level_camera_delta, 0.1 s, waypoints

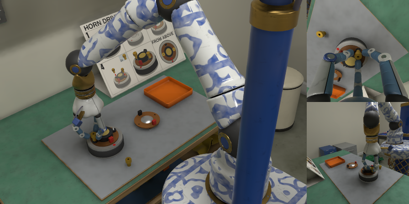R -227 744 873, 1 100 0, -76 1 65, 25, tips 0 -20 147, 18 10 147, -18 11 146. Base. Camera 834, -3 59 81, 100 5 0

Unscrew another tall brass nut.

R500500501500560500499i500500500m500500500 B500500500
